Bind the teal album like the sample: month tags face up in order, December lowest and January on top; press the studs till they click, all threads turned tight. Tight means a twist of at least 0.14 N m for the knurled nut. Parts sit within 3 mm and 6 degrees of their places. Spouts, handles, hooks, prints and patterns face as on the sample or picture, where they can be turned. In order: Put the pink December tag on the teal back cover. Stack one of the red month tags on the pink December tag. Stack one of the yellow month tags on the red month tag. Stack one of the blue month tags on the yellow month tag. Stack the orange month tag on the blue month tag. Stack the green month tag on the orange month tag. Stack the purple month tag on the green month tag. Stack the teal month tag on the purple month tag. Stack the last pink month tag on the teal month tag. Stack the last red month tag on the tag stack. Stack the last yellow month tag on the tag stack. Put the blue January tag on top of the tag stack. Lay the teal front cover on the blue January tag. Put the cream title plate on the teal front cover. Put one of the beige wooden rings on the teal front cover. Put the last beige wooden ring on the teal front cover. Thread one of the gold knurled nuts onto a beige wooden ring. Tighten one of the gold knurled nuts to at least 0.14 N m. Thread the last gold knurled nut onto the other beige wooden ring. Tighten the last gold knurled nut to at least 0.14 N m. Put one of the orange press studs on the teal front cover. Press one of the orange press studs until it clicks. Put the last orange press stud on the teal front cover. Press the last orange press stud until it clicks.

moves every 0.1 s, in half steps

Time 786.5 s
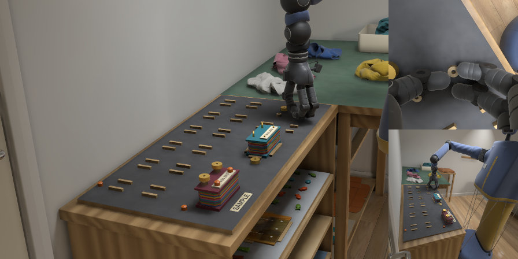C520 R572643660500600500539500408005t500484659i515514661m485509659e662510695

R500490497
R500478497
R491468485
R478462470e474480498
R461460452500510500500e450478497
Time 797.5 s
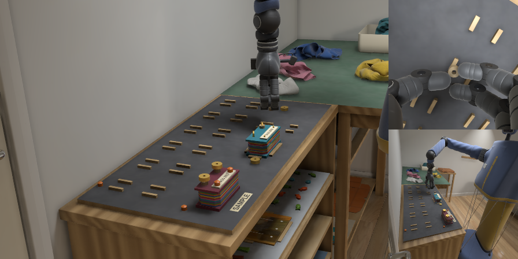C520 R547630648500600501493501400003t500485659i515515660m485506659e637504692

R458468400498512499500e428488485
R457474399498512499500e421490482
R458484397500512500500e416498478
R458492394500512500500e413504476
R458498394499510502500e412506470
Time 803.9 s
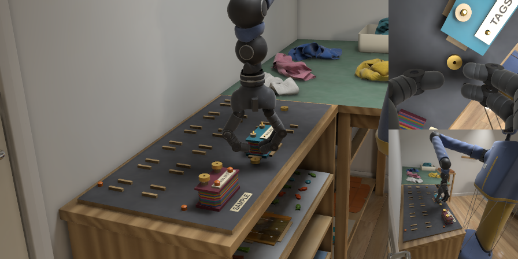C520 R531636579500600499600500502023t500477659i515522660m485522660e574502665

R500500497
hold
hold
R502510501
R502522504
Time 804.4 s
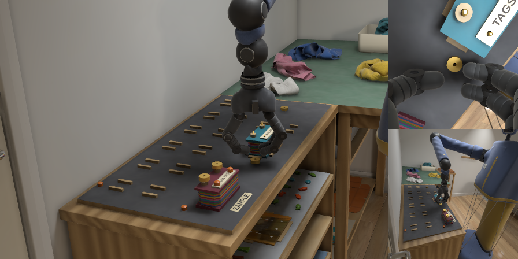C520 R531638580500600499600500502023t500477659i515522660m485522660e574503665

R503528502
R503526500
R502516497
hold
R501498498
R501498498
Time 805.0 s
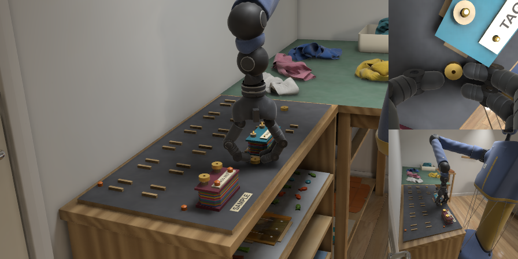C520 R531643580500600499600500501023t500477659i515522660m485522660e574507666

hold
hold
Rt500505500i500495500m500495500
hold
Rt500505500i500495500m500495500
Rt500499500i500499500m500495500
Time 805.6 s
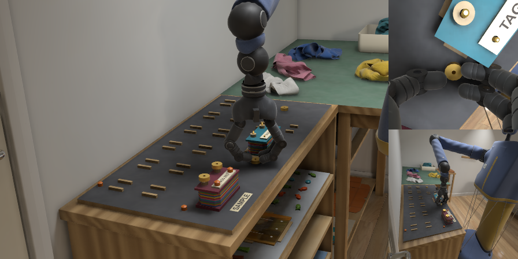C520 R531643580500600499600500501015t500480659i515519661m485517660e574507666

Ri500499499m500495500
Rm500495500
Rm500495500
Rm500495500
Rt500502499m500500499
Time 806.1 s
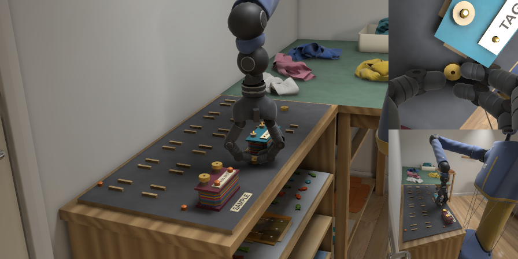C520 R532643580500600499600500501013t500479659i515518660m485510660e574507666

Rt500504499i500497499m500499499
Rt500503500i500498500m500497500
Rt500502499i500498499m500498500
Rt500504498i500496498m500498499
Rt500505497i500495497m500498498
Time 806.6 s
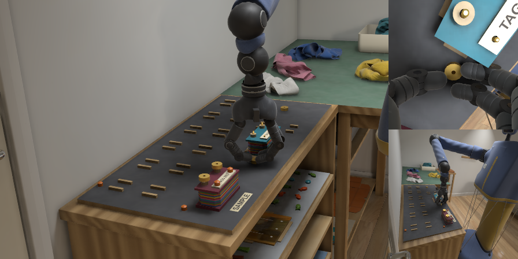C520 R531643580500600499600500501010t500480659i515518661m485507659e574507666

hold
Rt500506497i500494497m500497499
Rm500498500
hold
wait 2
R500494497
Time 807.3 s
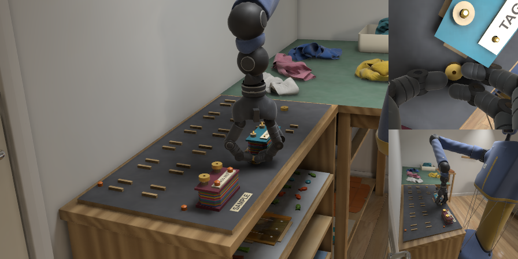C520 R532643580500600499600500501008t500481659i515519661m485504658e574507666

R500482497
R500468497
R500444497
R501426498501494498500e516442502
R503428510501464498500e524436505
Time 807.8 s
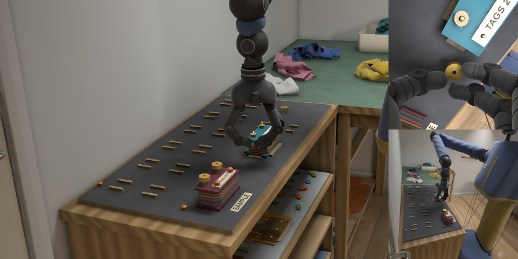C520 R532630581500600500600500506008t500481659i515519661m485504658e576499666

R509446522501432498500e533448513
R512472534500416500500e541470522
R514488541500414500500e541478522
R515498542500412500500e540484520
R515498542500410500500e541486522
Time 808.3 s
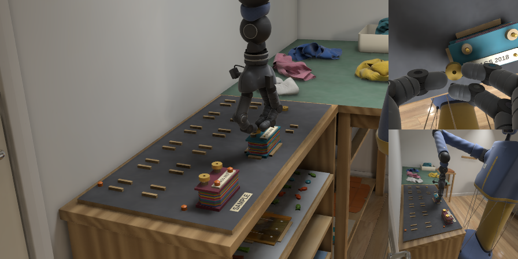C520 R535625591500600500569500573008t500481659i515519661m485504658e585489670

R515498542500410500500e541488522
R514498541500410500500e541490522
R514498538500412500500e538490516
R514498538500412500500e539488518
R515496542500412500500e539488515
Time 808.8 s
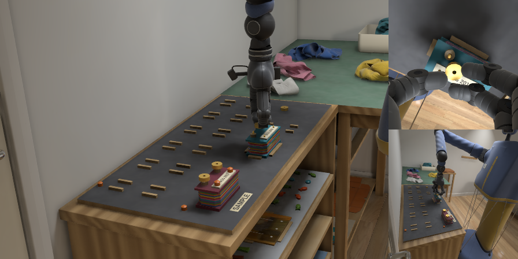C520 R539625602500600500495500600008t500481659i515519661m485504658e595485674

R515496542500412500500e541490516
R516498545500414500500e544490519
R518498552500420500500
R520498556500434500500e551482516
R516498545500460500500e523444490
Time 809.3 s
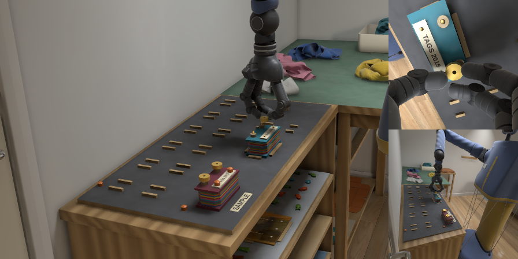C520 R543626615500600499433501575008t500481659i515519661m485504658e607481679

R510498533e492408461
R503494515503498500500e486430466
Re497476488
hold
Rt500504498i500492496
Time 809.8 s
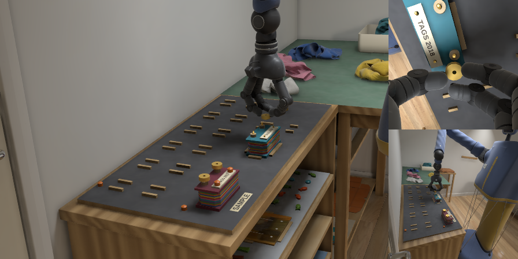C520 R544625619500600500431500573008t500481659i515519661m485504658e605468673

hold
hold
R495498491
R486498482e491518505
R483498479e491530511
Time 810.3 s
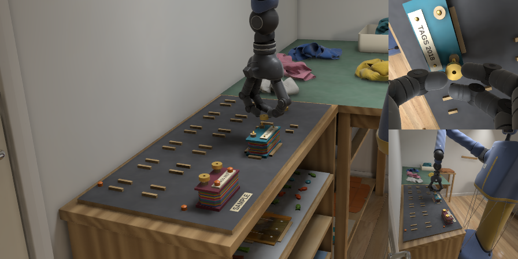C520 R542625617500600500431500573008t500481659i515519661m485504658e604469673

R488500483e497530513
R495502491e501524511
R499502494e502514507
R501502496e502510507
R501502496e500506503
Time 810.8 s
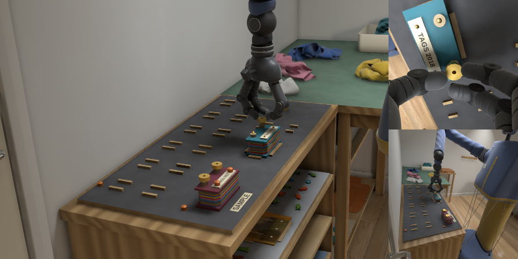C520 R541626615500600500431500573008t500481659i515519661m485504658e602474674

R500504497
R500506497
hold
hold
R501500496500538500500
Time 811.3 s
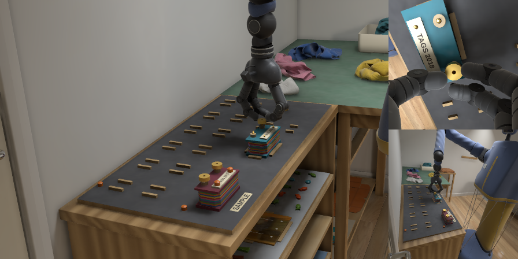C520 R541628615500600500433500574009t500481659i515519660m485504658e602475674

R502500494500578500500e509520512
R503500492502596501500
R502500491502598501500t500506498i500492497m500499500
R502500491500600500500e505520509
R499500492500600500500
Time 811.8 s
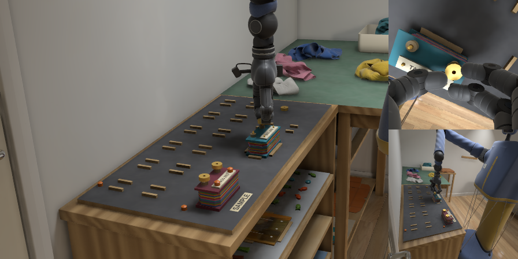C520 R541627614500600500513500599008t500481659i515519661m485504658e603479676

R499500492501598498500
R498500493501598498500
R498500493502598501500e503524510
R496500495502600501500e501518506
R496500495500600500500
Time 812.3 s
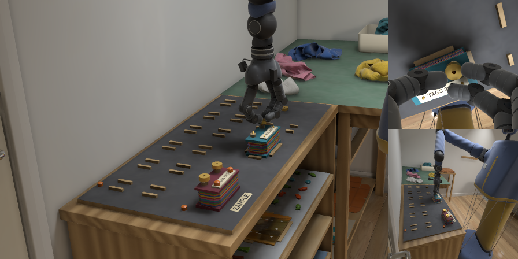C520 R540627613500600500585500553008t500481660i515519661m485504658e603483678

R495500496501598498500
R495500496501600498500e500522507
R497500498500602500500
R496500499500602500500e507520508
R497502500501602498500
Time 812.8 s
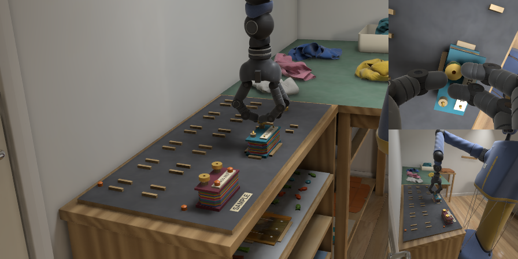C520 R539627612500600500597500475008t500481660i515519661m485504658e604488680

R497502500501602498500e504522508
R497500500500602500500
R498500503500602500500e510518507
R500502503501602498500
R500502503501602498500
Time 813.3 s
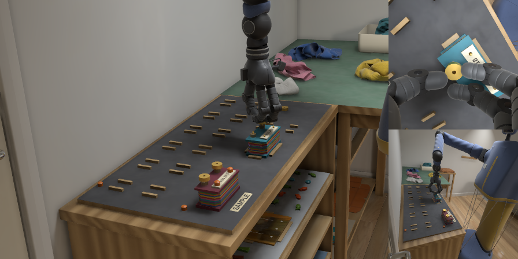C520 R538628614501600500530500405008t500481660i515519661m485504658e605492681

R502502504500602500500e514524511
R502502504502602501500
R503502502503602500500
R504502501500602500500e515522509
R506502502500602500500
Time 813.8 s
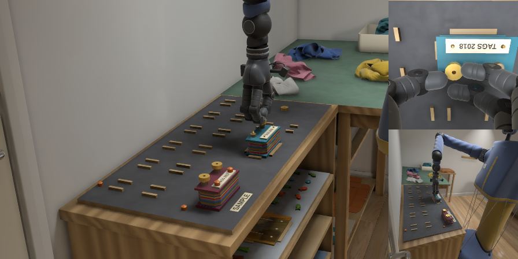C520 R538628615500600500450500413008t500481660i515519661m485504658e608497683

R506500502500602500500
R507500500501602498500e513522510
R507502500502600501500
R507502498502598501500e512516507
R507500498500598500500
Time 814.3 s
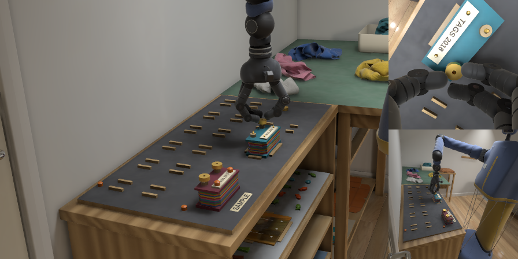C520 R540628616499600500400499495008t500481659i515519661m485504658e611501685

R505502496501598498500
R505502496501590498500e506518505
R504500495500554500500
R502500497500520500500
hold
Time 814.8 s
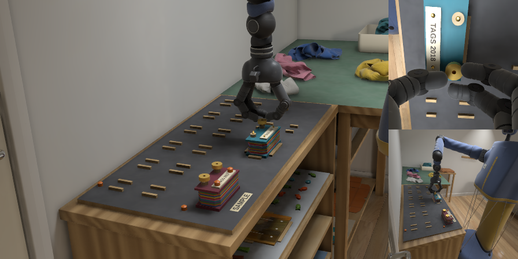C520 R540628616500600499410500545008t500481660i515519661m485504658e612504686

hold
R500498497500500500500
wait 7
Rt500505497
R501502498502498501500t500502499i500497499
Rt500499500i500501500
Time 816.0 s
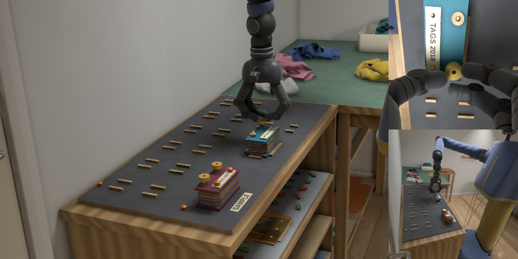C520 R540628616499600499410500544008t500481660i515519661m485504658e612504686

R501502496501496498500t500498500i500502500m500502500
R499500494501492498500t500496500i500504500m500504500
R497498490500486500500t500495500i500505500m500505500
R497498490500478500500t500494500i500506500m500514501
R497500490500466500500t500498499i500502499m500515501
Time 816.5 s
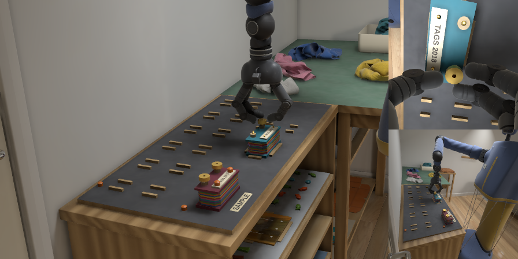C520 R540628615500600500406500535019t500476660i515524661m485510658e611504685

R498500493500440500500i500499499m500512501e497492498
R499498494500416500500m500506501
R500496497500404500500t500501500i500498500m500503501
R500496497500400500500e500490500
R500498497500400500500
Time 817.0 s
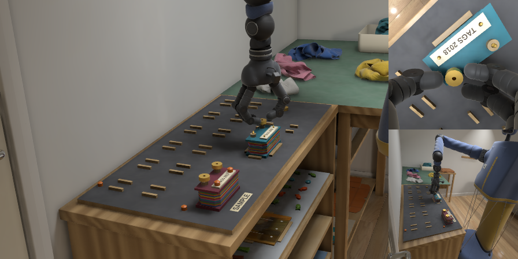C520 R540628614500600500410500456025t500476659i515523660m485522660e609501684

R500498497500400500500e500482497
R501498498498400499500
R500496497500400500500
R500496497500400500500e498488499
R501498498500400500500
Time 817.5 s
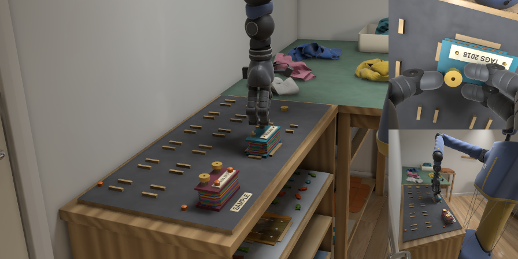C520 R540628614500600500479500402024t500476659i515523660m485522660e608497683

R500498497500400500500e500482497
R500498497500400500500
R500496497500400500500e498484496
R500496497500400500500
R501498496498400499500e497488498
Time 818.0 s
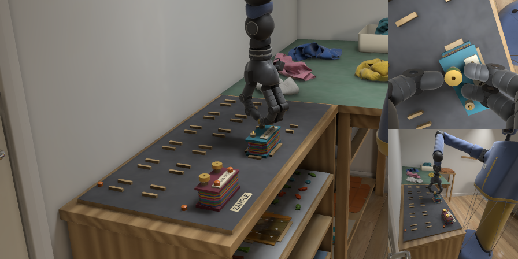C520 R540628614500600500564500423024t500476659i515523660m485522660e606493681

R502500497498400499500
R501498498500400500500e500486497
R500498497500400500500
R500496497500400500500e498480493
R500496497499402502500
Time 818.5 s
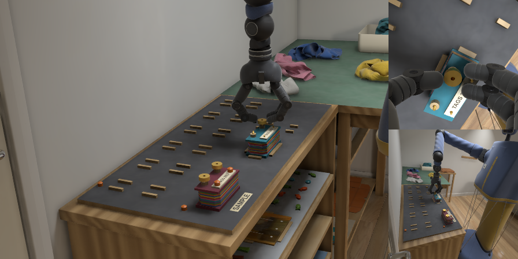C520 R540629614500600500600500503024t500476659i515523660m485522660e604488680

R500496497499400502500
R501496498500400500500e498486496
R500498497500400500500
R500498497500400500500e496484495
R501498498500400500500
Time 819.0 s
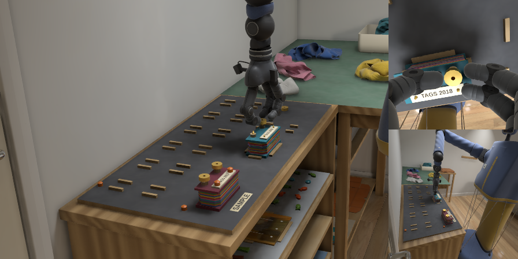C520 R540629614500600500560500580024t500476659i515523660m485522660e603484678

R501496498500400500500e498482493
R500498497500400500500
R500498497500400500500e496484492
R501498496500400500500
R500496497500400500500
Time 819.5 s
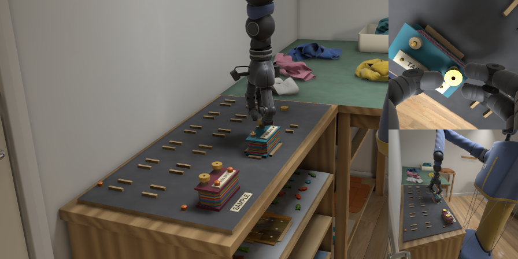C520 R540629614500600500474500596024t500476659i515523660m485522660e601479675

R500496497498412499500e496484492
R501498498498448499500
hold
hold
hold
Rt500505500i500495500m500495500
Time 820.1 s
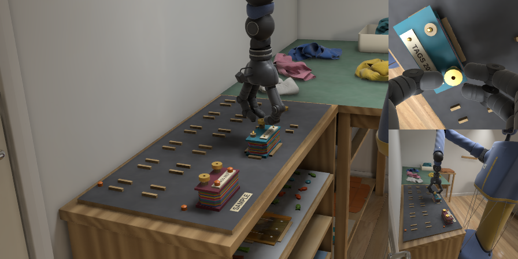C520 R540629614500600500445500583024t500476659i515523660m485522660e601477674

R498496496502502501500
Rt500505500i500495500m500495500
R500498497500502500500t500499500i500495500m500495500
R500498497500504500500i500495500m500495500
R500498497500506500500i500495500m500495500
